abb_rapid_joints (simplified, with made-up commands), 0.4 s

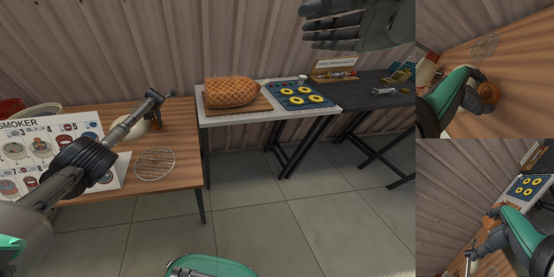R joints 68 60 -23 135 -120 64 -51, 489 -100 482, 39 91 -16, 89 -41 -18, 96, tips 15 -12 123, 21 106 124, 4 106 125, -13 107 122, -28 104 102. L joints 68 26 -40 46 10 -75 68, 701 403 37, 1 3 -100, -54 -84 -3, 57, tips 15 -11 125, 24 -83 125, 6 -84 125, -10 -43 55, -22 -42 51. Torso joints 200. Base. Head 10 36. Camera 164 15 508, 68 14 -72, 16 -99 -3
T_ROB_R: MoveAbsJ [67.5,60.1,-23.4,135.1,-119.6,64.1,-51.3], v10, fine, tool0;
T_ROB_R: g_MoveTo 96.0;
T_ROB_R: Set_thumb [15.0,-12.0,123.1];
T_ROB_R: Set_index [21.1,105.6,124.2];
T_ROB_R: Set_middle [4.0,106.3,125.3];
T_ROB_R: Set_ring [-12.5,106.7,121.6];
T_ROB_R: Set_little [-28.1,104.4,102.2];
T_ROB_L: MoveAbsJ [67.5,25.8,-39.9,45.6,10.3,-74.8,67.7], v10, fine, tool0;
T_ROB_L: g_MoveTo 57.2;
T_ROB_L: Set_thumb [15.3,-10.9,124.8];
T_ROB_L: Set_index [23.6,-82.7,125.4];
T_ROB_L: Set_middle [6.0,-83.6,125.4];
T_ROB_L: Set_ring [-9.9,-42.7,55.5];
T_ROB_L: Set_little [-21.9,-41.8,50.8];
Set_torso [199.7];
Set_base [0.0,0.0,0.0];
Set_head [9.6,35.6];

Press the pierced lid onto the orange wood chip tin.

T_ROB_L: MoveAbsJ [67.3,26.0,-39.9,46.1,10.2,-74.9,67.9], v10, fine, tool0;
T_ROB_L: g_MoveTo 64.1;
T_ROB_L: Set_thumb [15.2,-7.4,124.8];
T_ROB_L: Set_index [23.7,-87.0,125.4];
T_ROB_L: Set_middle [6.0,-87.8,125.4];
T_ROB_L: Set_ring [-10.2,-42.1,56.0];
T_ROB_L: Set_little [-21.5,-41.8,50.8];
Set_base [-0.1,0.2,0.0];
